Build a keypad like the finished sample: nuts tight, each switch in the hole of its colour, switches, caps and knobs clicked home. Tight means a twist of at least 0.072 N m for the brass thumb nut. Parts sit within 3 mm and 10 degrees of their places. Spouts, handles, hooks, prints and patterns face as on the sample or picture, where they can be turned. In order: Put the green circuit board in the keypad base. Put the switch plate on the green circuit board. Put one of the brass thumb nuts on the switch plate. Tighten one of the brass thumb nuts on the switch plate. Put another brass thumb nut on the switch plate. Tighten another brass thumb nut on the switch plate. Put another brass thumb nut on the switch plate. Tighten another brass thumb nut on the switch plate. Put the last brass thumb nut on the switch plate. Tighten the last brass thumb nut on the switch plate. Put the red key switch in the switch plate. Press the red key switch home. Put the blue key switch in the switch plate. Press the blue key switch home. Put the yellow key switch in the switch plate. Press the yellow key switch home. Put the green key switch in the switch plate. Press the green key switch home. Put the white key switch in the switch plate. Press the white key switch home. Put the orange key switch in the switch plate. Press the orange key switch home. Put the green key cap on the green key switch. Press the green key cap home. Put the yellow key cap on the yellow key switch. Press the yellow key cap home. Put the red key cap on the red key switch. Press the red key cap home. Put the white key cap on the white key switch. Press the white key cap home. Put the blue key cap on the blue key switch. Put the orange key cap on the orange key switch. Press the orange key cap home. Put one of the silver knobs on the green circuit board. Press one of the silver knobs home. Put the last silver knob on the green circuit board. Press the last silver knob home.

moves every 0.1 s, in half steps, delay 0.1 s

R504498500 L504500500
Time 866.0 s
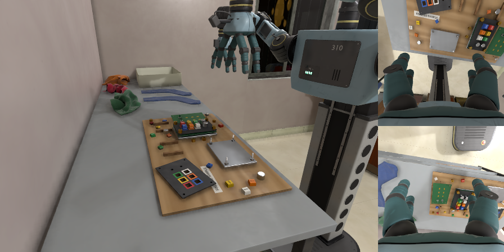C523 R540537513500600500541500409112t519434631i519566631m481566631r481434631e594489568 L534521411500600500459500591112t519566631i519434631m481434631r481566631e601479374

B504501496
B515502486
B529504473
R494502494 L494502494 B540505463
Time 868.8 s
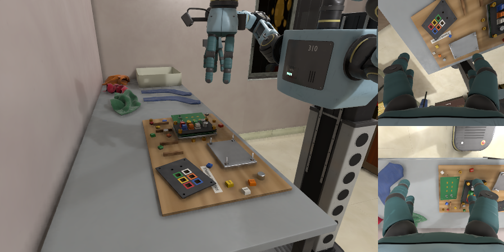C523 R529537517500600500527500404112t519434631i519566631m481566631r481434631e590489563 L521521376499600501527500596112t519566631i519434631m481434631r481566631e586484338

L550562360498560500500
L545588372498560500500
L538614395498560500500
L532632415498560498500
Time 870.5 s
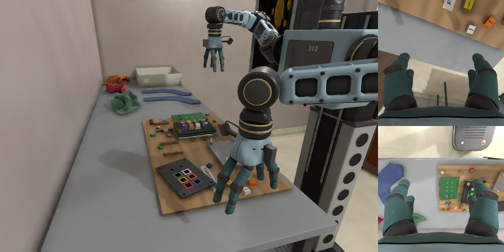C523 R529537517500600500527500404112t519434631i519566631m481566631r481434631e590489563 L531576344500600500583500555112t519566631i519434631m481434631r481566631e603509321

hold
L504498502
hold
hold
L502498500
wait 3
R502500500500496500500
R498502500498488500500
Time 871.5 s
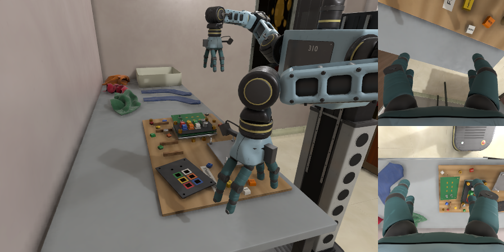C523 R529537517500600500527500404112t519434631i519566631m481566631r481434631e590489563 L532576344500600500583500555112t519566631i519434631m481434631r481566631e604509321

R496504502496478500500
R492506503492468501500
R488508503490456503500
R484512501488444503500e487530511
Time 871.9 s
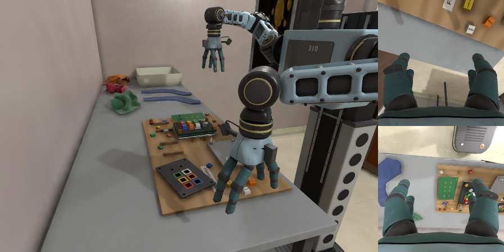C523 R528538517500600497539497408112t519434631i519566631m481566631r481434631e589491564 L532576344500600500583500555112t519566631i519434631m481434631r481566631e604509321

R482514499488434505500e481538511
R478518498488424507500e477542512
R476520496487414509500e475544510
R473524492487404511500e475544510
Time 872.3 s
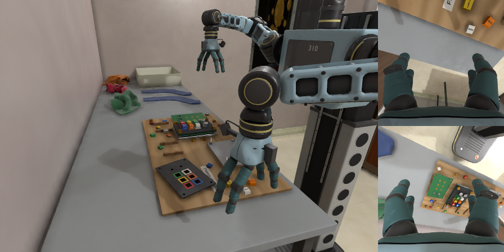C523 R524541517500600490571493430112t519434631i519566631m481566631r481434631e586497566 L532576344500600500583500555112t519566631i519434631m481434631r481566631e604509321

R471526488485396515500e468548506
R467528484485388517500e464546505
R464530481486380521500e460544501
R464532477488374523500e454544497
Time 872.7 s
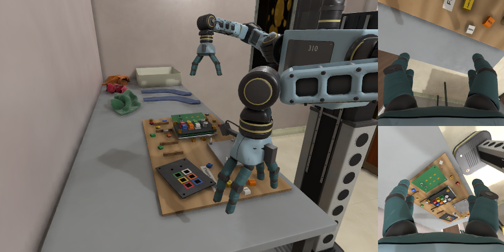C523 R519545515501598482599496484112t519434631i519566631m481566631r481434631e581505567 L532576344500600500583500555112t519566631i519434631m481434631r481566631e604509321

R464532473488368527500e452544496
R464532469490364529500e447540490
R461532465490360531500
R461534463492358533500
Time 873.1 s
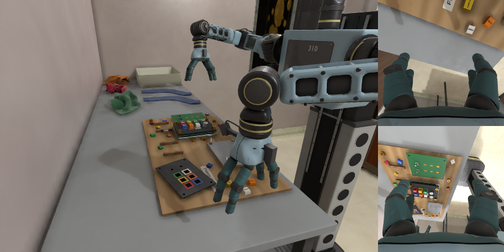C523 R512551510503597476582511556112t519434631i519566631m481566631r481434631e572512565 L532576344500600500583500555112t519566631i519434631m481434631r481566631e604509321

R463532461494356532500
R465530460496356532500
R465526460498356532500
R465524460500360530500
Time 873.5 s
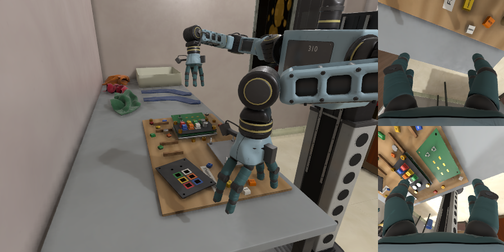C523 R506556504505597477512523597112t519434631i519566631m481566631r481434631e562517561 L532576344500600500583500555112t519566631i519434631m481434631r481566631e604509321

R467522462502362530500
R467518466504368528500e450502470
R470516470504374526500
R470512474508380522500e458474473
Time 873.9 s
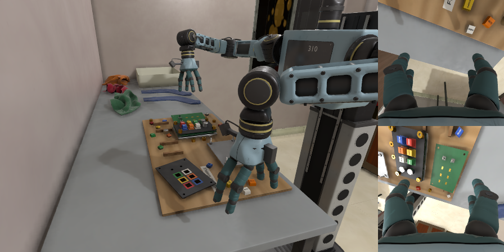C523 R500560498506598483437517576112t519434631i519566631m481566631r481434631e553519556 L532576344500600500583500555112t519566631i519434631m481434631r481566631e604508321

R472510478509388519500e464452473 Le498500502
R475506482511398517500e468452474
R477502488511410513500e472458474
R479502491511420511500e476476478
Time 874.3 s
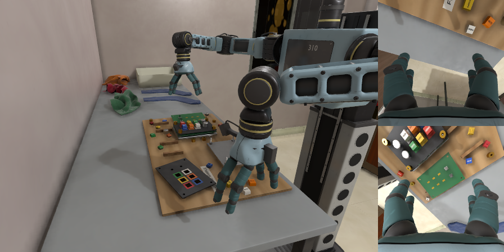C523 R495562494503600491403505524112t519434631i519566631m481566631r481434631e547513552 L532576344500600500583500555112t519566631i519434631m481434631r481566631e604508321

R481500493509430507500e478480478
R486500495509442507500
R488498497506456506500
R492498499506468504500
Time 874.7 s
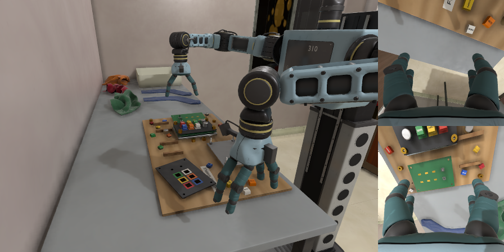C523 R491562493501600498401501485112t519434631i519566631m481566631r481434631e545510549 L532576344500600500583500555112t519566631i519434631m481434631r481566631e604509321

R496498500504482502500
hold
hold
hold
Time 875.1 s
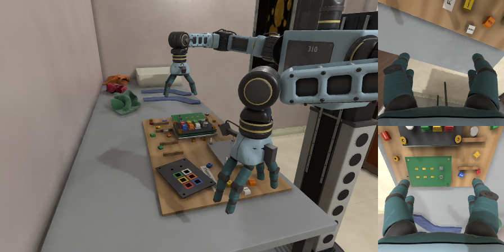C523 R490562493500600500403500474112t519434631i519566631m481566631r481434631e544510548 L532576344500600500583500555112t519566631i519434631m481434631r481566631e604509321

hold
hold
hold
R504498500
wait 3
R504514502500498500500t500508500i500492500m500492500r500508500
R504532502t500512500i500488500m500488500r500512500
R504556502t500511500i500489500m500489500r500511500
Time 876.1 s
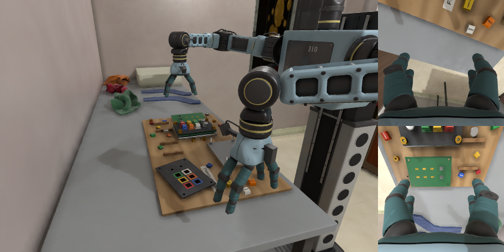C523 R491563493500600500404500474107t519439632i519562632m481562632r481438632e544510548 L532576344500600500583500555112t519566631i519434631m481434631r481566631e604509321

R502574500t500511499i500489499m500489499r500511499
R502582500t500511500i500489500m500489500r500511500
R502582500t500511500i500489500m500489500r500511500e496516496
R502570502t500512500i500488500m500488500r500512500e496512496
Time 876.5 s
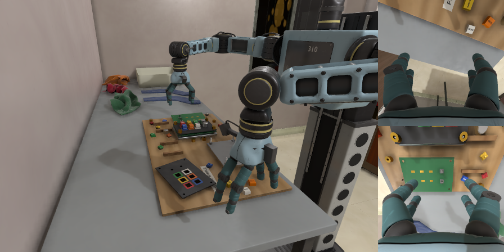C523 R491575493501600500404501473078t519454631i519548631m481548631r481452631e543514548 L532576344500600500583500555112t519566631i519434631m481434631r481566631e604509321

R502554502t500512500i500489500m500489500r500511500
R502536500t500512500i500489500m500489500r500511500
R502520500t500512500i500488500m500488500r500512500
Rt500512500i500488500m500488500r500512500
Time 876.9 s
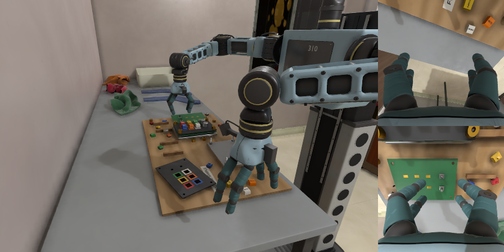C523 R491584493501600500404501473050t519468631i519535631m481535631r481465631e543515548 L532576344500600500583500555112t519566631i519434631m481434631r481566631e604508321

Rt500505500i500489500m500489500r500511500
Rt500504500i500494500m500494500r500506500
Ri500498499m500498499r500502499
Rt500508498i500491497m500491497r500509497
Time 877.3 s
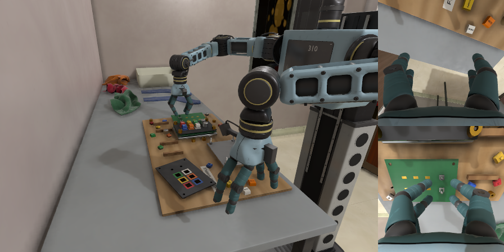C523 R491585493500600500404500473031t519477631i519524631m481524631r481476631e543515548 L532576344500600500583500555112t519566631i519434631m481434631r481566631e604508321

Rt500501500i500498500m500498500r500502500
R502506498506500504500
R502516494517500509500
R501524492523500508500
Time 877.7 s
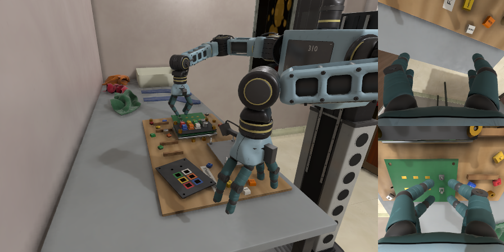C523 R491585493499600502404500473026t519479631i519521631m481521631r481479631e542515547 L532576344500600500583500555112t519566631i519434631m481434631r481566631e604508321

R502526494
R502524498
R502522500
R502514502
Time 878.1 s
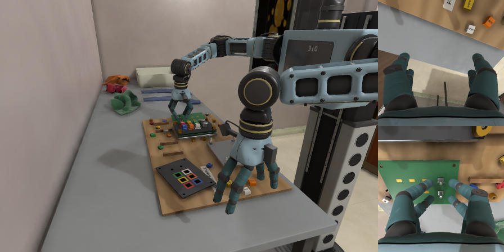C523 R490589492497599511404500473027t519479631i519522631m481522631r481478631e540516544 L532576344500600500583500555112t519566631i519434631m481434631r481566631e604508321

hold
R502502500
R502500500
hold
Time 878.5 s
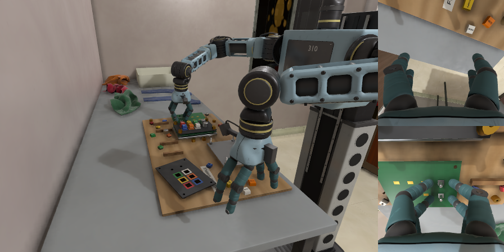C523 R490591492497599511404500473027t519479631i519522631m481522631r481478631e540517544 L532576344500600500583500555112t519566631i519434631m481434631r481566631e604508321

hold
Rt500505500i500495500m500495500r500505500
hold
Rt500506500i500494500m500494500r500506500
Rt500505500i500494500m500494500r500506500
Rt500505500i500494500m500495500r500506500
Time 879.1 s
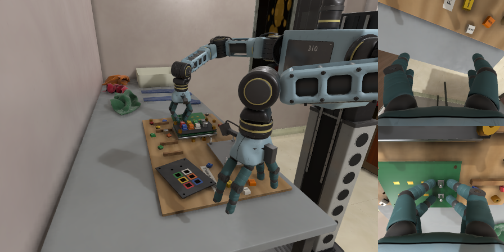C523 R490591492497599511404499473016t519484631i519517631m481517631r481483631e540517544 L532576344500600500583500555112t519566631i519434631m481434631r481566631e604508321

Rt500506500i500494500m500494500r500506500
Rt500506500i500494500m500494500r500506500
Rt500506500i500494500m500494500r500506500
Rt500506500i500494500m500494500r500506500
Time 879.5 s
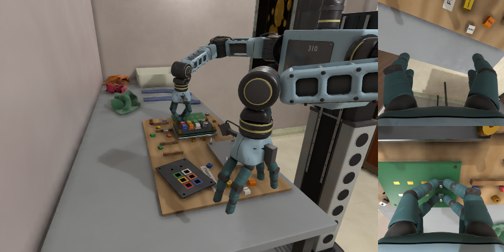C523 R490591492497599511404499473003t519491631i519510631m481510631r481490631e540517544 L532576344500600500583500555112t519566631i519434631m481434631r481566631e604508321

Rt500503498i500496498m500496498r500504498
Rt500508496i500488494m500488494r500511494
Rt500512493i500480489m500481489r500518490
Rt500514493i500478488m500479489r500521489
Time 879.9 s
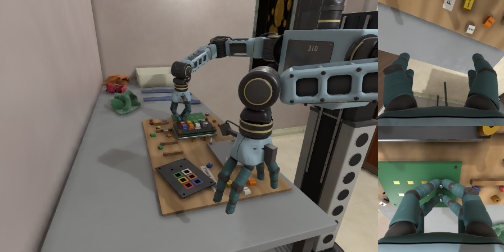C523 R490591492497599511404500473000t519493631i519508631m481508631r481492631e540517544 L532576344500600500583500555112t519566631i519434631m481434631r481566631e604508321

Ri500479489r500520489
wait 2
R502476500
R502452500
R504420498500504500500
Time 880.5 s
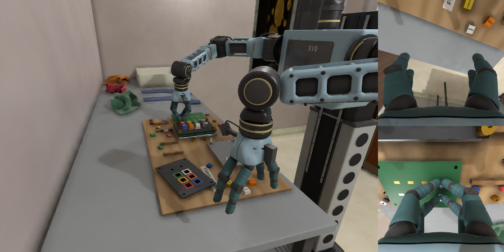C523 R490588492496599510404499473000t519493631i519508631m481508631r481492631e540516544 L532576344500600500583500555112t519566631i519434631m481434631r481566631e604508321

R510404493500510500500
R522416472500524500500
R540442449498540498500
R553472430496550498500e478488472
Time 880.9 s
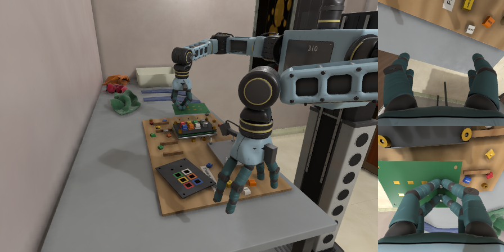C523 R493575489497599510401499484000t519493631i519508631m481508631r481492631e540512544 L532576344500600500583500555112t519566631i519434631m481434631r481566631e604508321

R560488421496556498500e476488468
R564496417496556498500
R564498417496556498500
R566500417496558500500
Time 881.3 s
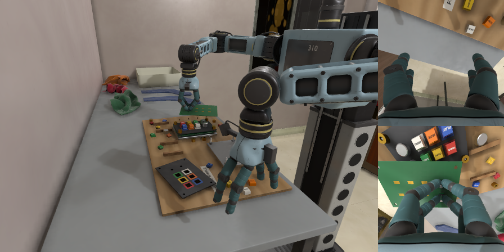C523 R503573475501600508401500516000t519493631i519508631m481508631r481492631e536511539 L532576344500600500583500555112t519566631i519434631m481434631r481566631e604508321

R564500417494558500500
R566500415494558500500
R564498415494558500500
R564500417494558500500
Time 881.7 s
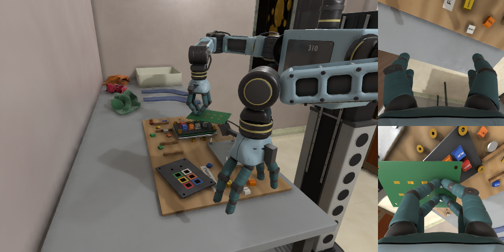C523 R513574461503600505412500547000t519493631i519508631m481508631r481492631e531511532 L532576344500600500583500555112t519566631i519434631m481434631r481566631e604508321

R564500417494558502500e476492444
R566502417494556502500
R566504417496556502500
R566506417496558502500
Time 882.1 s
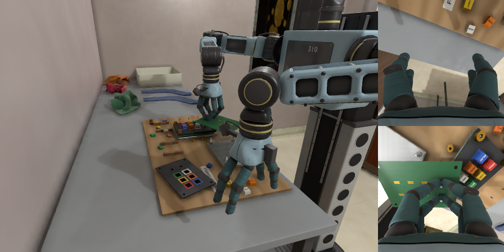C523 R524574446502600502432500573000t519493631i519508631m481508631r481492631e527510521 L532576344500600500583500555112t519566631i519434631m481434631r481566631e604509321

R564510419496558502500
R560516421494556502500
R557522428494552502500 L502498502
R544528445496544502500
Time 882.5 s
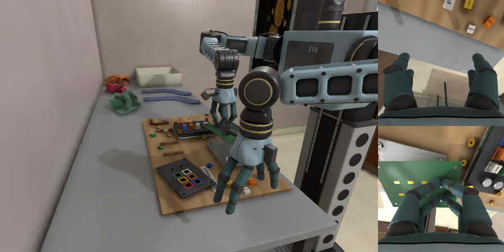C523 R534576433501600500458501591000t519493631i519508631m481508631r481492631e524511508 L532576344500600500583500555112t519566631i519434631m481434631r481566631e604509321

R531532464496532502500
R517526483498520502500
R508516495
hold
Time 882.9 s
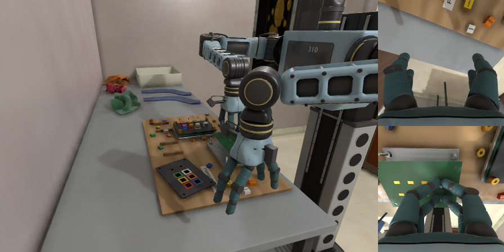C523 R537581428500600499472501596000t519493631i519508631m481508631r481492631e524513503 L532576344500600500583500555112t519566631i519434631m481434631r481566631e604509321

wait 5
R500498504
hold
hold
hold
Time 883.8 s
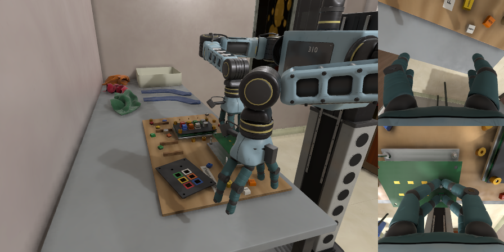C523 R537581428500600499473501596000t519493631i519508631m481508631r481492631e524513503 L532576344500600500583500555112t519566631i519434631m481434631r481566631e604509321

R492500499
R484502497
R482502495
R482502495502500500500
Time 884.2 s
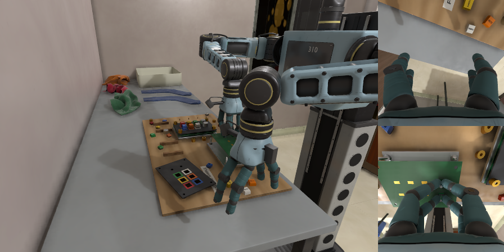C523 R535582427500600499473501596000t519493631i519508631m481508631r481492631e524513503 L532576344500600500583500555112t519566631i519434631m481434631r481566631e604509321

R488502497
R490502499
R496502500
R498502502
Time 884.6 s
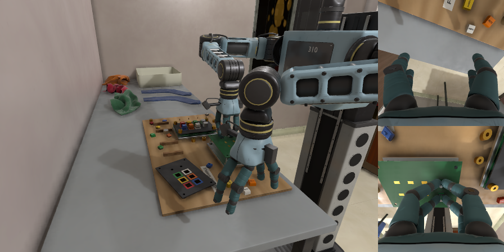C523 R533582427500600500472500596000t519493631i519508631m481508631r481492631e524514502 L532576344500600500583500555112t519566631i519434631m481434631r481566631e604509321

hold
Rt499512494i501479488m501480489r501520489
hold
hold
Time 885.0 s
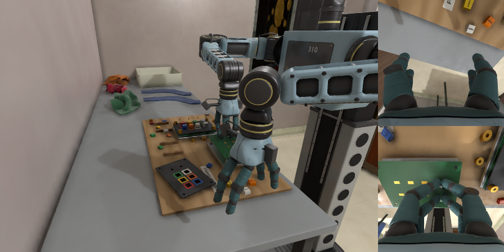C523 R533583427500600500472500596000t519493631i519508631m481508631r481492631e523514502 L532576344500600500583500555112t519566631i519434631m481434631r481566631e604509321

R502500502
R502502502
R502504502
R500506502
R500506502
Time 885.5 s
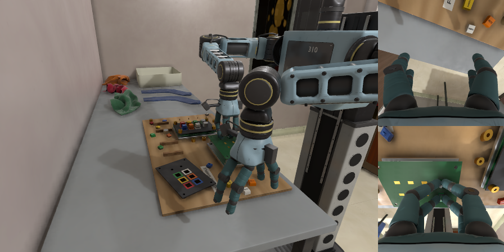C523 R533583427500600500472500596000t519493631i519508631m481508631r481492631e523514502 L532576344500600500583500555112t519566631i519434631m481434631r481566631e604509321

R500508502
R502508502
R502510502
R502510502
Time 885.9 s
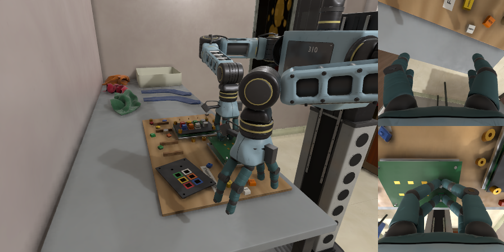C523 R533585426500600500472500596000t519493631i519508631m481508631r481492631e523515501 L532576344500600500583500555112t519566631i519434631m481434631r481566631e604509321

R502512502
R502512502
R502512502
R500510502
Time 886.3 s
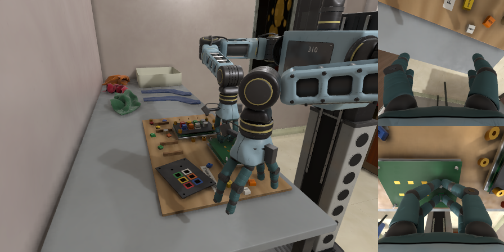C523 R533587426500600500472500596000t519493631i519508631m481508631r481492631e523516501 L532576344500600500583500555112t519566631i519434631m481434631r481566631e604509321

R500508502
R500506502
hold
hold
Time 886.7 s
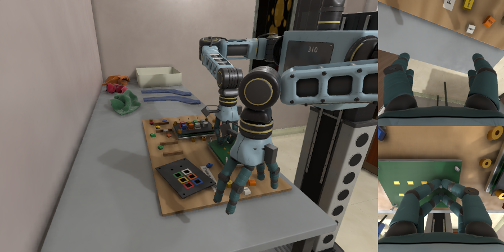C523 R533588426500600500472500596000t519493631i519508631m481508631r481492631e523517501 L532576344500600500583500555112t519566631i519434631m481434631r481566631e604509321

hold
R502500504t500506497i500489495m500490495r500510495
Rt500501500i500501500m500501500r500500501
Rt500498500i500502500m500502500r500498500
Rt500496500i500504500m500504500r500496500
Rt500491500i500508500m500508500r500491500
Rt500491500i500509500m500508500r500491500
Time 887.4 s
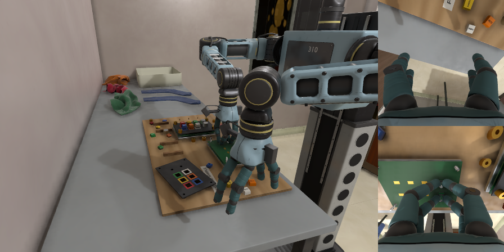C523 R533588427500600500472500596006t519489631i519511631m481512631r481489631e523517501 L532576344500600500583500555112t519566631i519434631m481434631r481566631e604509321

Rt500495500i500505500m500505500r500495500
hold
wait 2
R502492502t500498500i500501500m500501500r500498500 L487498519
R502484502 L471498536
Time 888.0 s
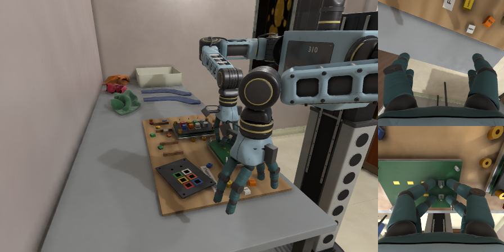C523 R533588427500600500472500596019t519483631i519518631m481518631r481483631e523517501 L532576344500600500583500555112t519566631i519434631m481434631r481566631e603509321

R500478502m500501500 L447498564
R500474504 L424498588
R497464510 L406498609
R494454525 L395500624e376492581
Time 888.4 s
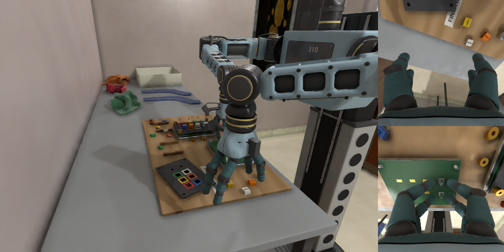C523 R533585427500600499472500596022t519481631i519519631m481519631r481481631e523515502 L522576354501600500583499555112t519566631i519434631m481434631r481566631e590508327

R484450557 L389504630
R473452594 L391512630
R461466629 L402524619
R453476652 L419536602
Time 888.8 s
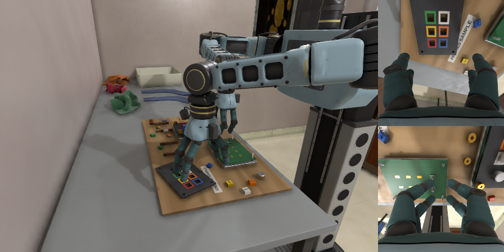C523 R530577436499600499472501596022t519481631i519519631m481519631r481481631e525511516 L504578375501600500583499555112t519566631i519434631m481434631r481566631e570509344

R450488662 L445544570
R452496662e575502645 L467548541
R457500650 L485538517
R463500631 L494524504
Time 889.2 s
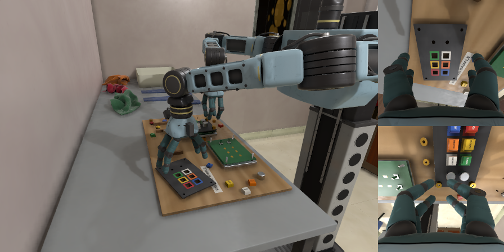C523 R521575463499600498473501596022t519481631i519519631m481519631r481481631e537511541 L495585386501600500583499555112t519566631i519434631m481434631r481566631e563514355

R472502604 L500510500
R477504576
R487508545
R493508521
